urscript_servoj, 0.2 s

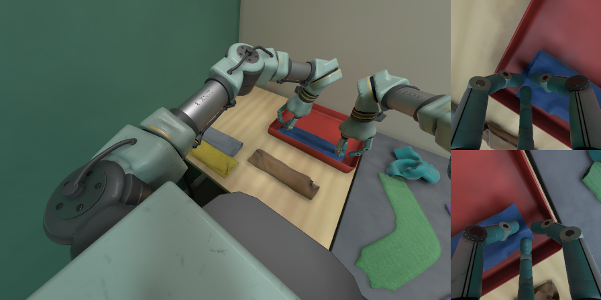R joints 101 -4 -125 42 -98 100 -20, 644 -71 42, 3 -24 -97, -87 -49 9, 20, tips 0 -20 145, 14 8 145, -15 9 145. L joints 99 12 -114 55 -114 103 -21, 645 175 42, 3 24 -97, 87 -48 -9, 12, tips 0 17 142, 11 -6 141, -11 -6 141. Torso joints 250. Base. Camera 86 50 481, 49 41 -77, 64 -77 0
servoj([1.7573, -0.0733, -2.1794, 0.7250, -1.7149, 1.7413, -0.3550]) # right
rq_move(219) # right
set_thumb([0.000, -0.020, 0.145]) # right
set_index([0.014, 0.008, 0.145]) # right
set_middle([-0.015, 0.009, 0.145]) # right
servoj([1.7325, 0.2102, -1.9832, 0.9522, -1.9923, 1.8043, -0.3720]) # left
rq_move(233) # left
set_thumb([0.000, 0.017, 0.142]) # left
set_index([0.011, -0.006, 0.141]) # left
set_middle([-0.011, -0.006, 0.141]) # left
set_torso([0.250])
set_base([0.000, 0.000, 0.0000])

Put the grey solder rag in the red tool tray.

servoj([1.7836, -0.0545, -2.1547, 0.7579, -1.6983, 1.7449, -0.3272]) # right
rq_move(204) # right
set_thumb([0.000, -0.022, 0.147]) # right
set_index([0.019, 0.011, 0.147]) # right
set_middle([-0.019, 0.011, 0.146]) # right
servoj([1.7540, 0.2293, -1.9723, 0.9745, -1.9762, 1.8128, -0.3970]) # left
rq_move(186) # left
set_thumb([0.000, 0.027, 0.147]) # left
set_index([0.023, -0.014, 0.147]) # left
set_middle([-0.023, -0.014, 0.147]) # left
set_base([0.000, 0.000, -0.0007])
